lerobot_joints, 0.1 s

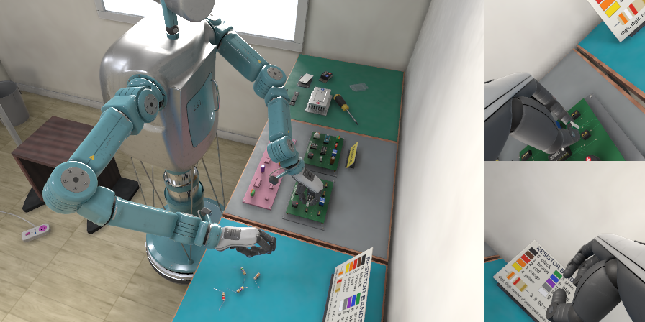R joints 22 94 -53 116 -60 -26 143, 482 -411 160, 61 10 -79, 78 14 61, 10, tips 17 29 107, 18 65 108, 6 43 74. L joints 73 -12 -92 57 30 -71 82, 546 -117 49, 3 -1 -100, -100 -1 -3, 1, tips 15 -35 124, 16 -57 125, 7 -45 62. Torso joints 331. Base. Camera 594 -904 1020, -23 66 -72, 94 33 0
{"right_j1.pos": 22.1, "right_j2.pos": 93.7, "right_j3.pos": -53.4, "right_j4.pos": 116.2, "right_j5.pos": -59.6, "right_j6.pos": -26.1, "right_j7.pos": 142.7, "right_grip.pos": 11, "right_thumb_x.pos": 17.4, "right_thumb_y.pos": 29.1, "right_thumb_z.pos": 106.9, "right_index_x.pos": 17.8, "right_index_y.pos": 65.0, "right_index_z.pos": 107.9, "right_middle_x.pos": 6.3, "right_middle_y.pos": 43.5, "right_middle_z.pos": 74.3, "left_j1.pos": 72.6, "left_j2.pos": -12.3, "left_j3.pos": -91.9, "left_j4.pos": 56.6, "left_j5.pos": 30.0, "left_j6.pos": -70.6, "left_j7.pos": 82.1, "left_grip.pos": 1, "left_thumb_x.pos": 15.0, "left_thumb_y.pos": -34.9, "left_thumb_z.pos": 124.2, "left_index_x.pos": 15.9, "left_index_y.pos": -56.9, "left_index_z.pos": 125.4, "left_middle_x.pos": 6.6, "left_middle_y.pos": -45.1, "left_middle_z.pos": 62.3, "t1.pos": 331.0, "forward.pos": 0.0, "left.pos": 0.0, "turn_left.pos": 0.0}

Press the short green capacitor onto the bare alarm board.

{"right_j1.pos": 22.1, "right_j2.pos": 93.7, "right_j3.pos": -53.4, "right_j4.pos": 116.2, "right_j5.pos": -59.8, "right_j6.pos": -26.1, "right_j7.pos": 142.9, "right_grip.pos": 11, "right_thumb_x.pos": 17.4, "right_thumb_y.pos": 28.5, "right_thumb_z.pos": 106.8, "right_index_x.pos": 17.8, "right_index_y.pos": 64.8, "right_index_z.pos": 107.8, "right_middle_x.pos": 6.3, "right_middle_y.pos": 43.6, "right_middle_z.pos": 73.7, "left_j1.pos": 71.3, "left_j2.pos": -13.3, "left_j3.pos": -92.7, "left_j4.pos": 54.4, "left_j5.pos": 28.5, "left_j6.pos": -69.4, "left_j7.pos": 83.0, "left_grip.pos": 0, "left_thumb_x.pos": 16.0, "left_thumb_y.pos": -46.8, "left_thumb_z.pos": 120.0, "left_index_x.pos": 18.0, "left_index_y.pos": -44.7, "left_index_z.pos": 120.4, "left_middle_x.pos": 6.6, "left_middle_y.pos": -45.1, "left_middle_z.pos": 62.1, "t1.pos": 331.0, "forward.pos": -0.1, "left.pos": -0.2, "turn_left.pos": 0.0}
